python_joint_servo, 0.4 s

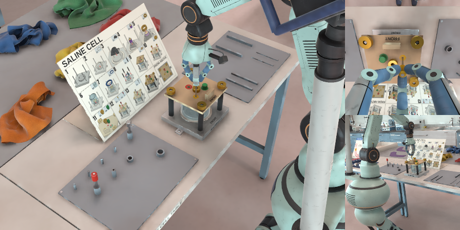R joints 6 10 112 1 50 -67, 408 -42 186, -1 -1 -100, 49 87 -1, 8, tips 0 -12 146, 11 6 146, -11 6 146. Torso joints 269. Base. Camera -181 870 1100, 43 -57 -70, -80 -60 -1
arm.servo_j([0.099, 0.170, 1.961, 0.010, 0.876, -1.162])
arm.gripper.move(0.008)
arm.move_thumb(0.000, -0.012, 0.146)
arm.move_index(0.011, 0.006, 0.146)
arm.move_middle(-0.011, 0.006, 0.146)
torso.move(0.269)
base.move(0.000, 0.000, 0.000)

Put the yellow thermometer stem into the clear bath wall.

arm.servo_j([0.096, 0.220, 1.992, 0.010, 0.795, -1.160])
arm.gripper.move(0.000)
arm.move_thumb(0.000, 0.000, 0.140)
arm.move_index(-0.005, -0.003, 0.136)
arm.move_middle(0.005, -0.004, 0.136)
